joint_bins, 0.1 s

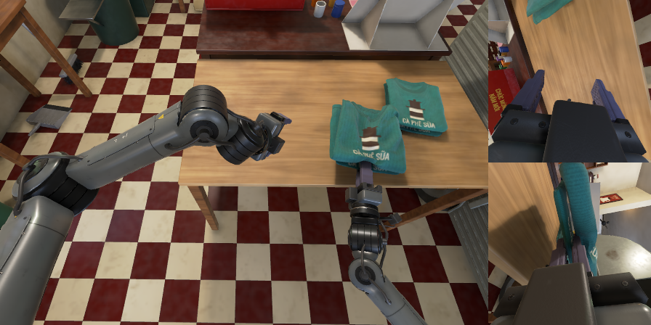R joints -4 38 -34 107 44 -14 -63, 559 -317 866, 99 -14 0, 0 0 100, 13. L joints 69 20 -66 101 -68 -42 23, 574 -48 977, 58 -39 -71, -59 39 -70, 79. Torso joints 357. Base. Head 5 62. Camera 224 6 1471, 47 4 -88, 8 -100 0

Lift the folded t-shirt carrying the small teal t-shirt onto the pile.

131 129 130 125 125 125 131 18 128 128 128 128 128 128 128 215 128 128 128 128 128 128
